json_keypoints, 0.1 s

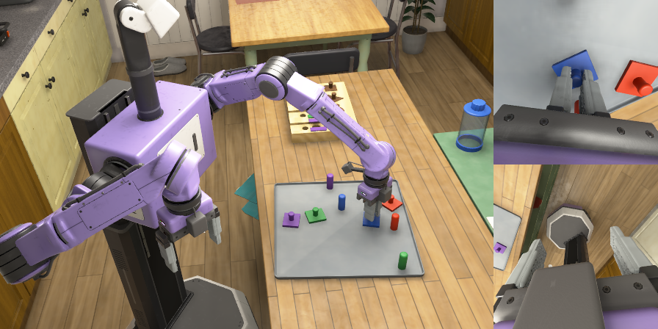R 375 -330 340, 0 0 -100, -41 -91 0, 94. L 601 211 33, 0 0 -100, 39 92 0, 16. Base. Camera 824 -863 1082, -39 68 -62, 89 45 -8
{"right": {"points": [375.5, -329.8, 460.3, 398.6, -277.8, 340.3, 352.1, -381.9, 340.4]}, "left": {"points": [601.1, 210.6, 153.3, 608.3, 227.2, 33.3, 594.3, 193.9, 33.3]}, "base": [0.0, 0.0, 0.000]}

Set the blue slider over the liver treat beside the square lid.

{"left": {"points": [597.9, 214.3, 178.2, 602.4, 223.3, 58.2, 593.9, 205.2, 58.2]}}
